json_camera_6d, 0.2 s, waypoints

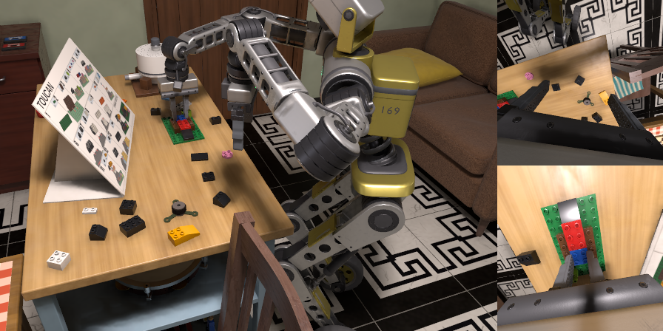R -211 -158 1341, -3 82 58, -93 20 -32, 25. L -12 -78 950, -2 82 57, -17 56 -81, 110. Base. Camera 1509, 2 -82 -57
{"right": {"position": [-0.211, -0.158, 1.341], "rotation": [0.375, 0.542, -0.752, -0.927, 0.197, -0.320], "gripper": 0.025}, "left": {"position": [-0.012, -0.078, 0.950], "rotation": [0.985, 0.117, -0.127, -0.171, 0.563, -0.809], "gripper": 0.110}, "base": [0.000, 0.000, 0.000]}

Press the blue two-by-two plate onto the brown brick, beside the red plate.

{"right": {"position": [-0.211, -0.157, 1.343], "rotation": [0.375, 0.540, -0.753, -0.927, 0.205, -0.315], "gripper": 0.013}, "left": {"position": [-0.012, -0.078, 0.951], "rotation": [0.985, 0.115, -0.127, -0.171, 0.563, -0.809], "gripper": 0.110}, "base": [0.000, 0.000, 0.000]}
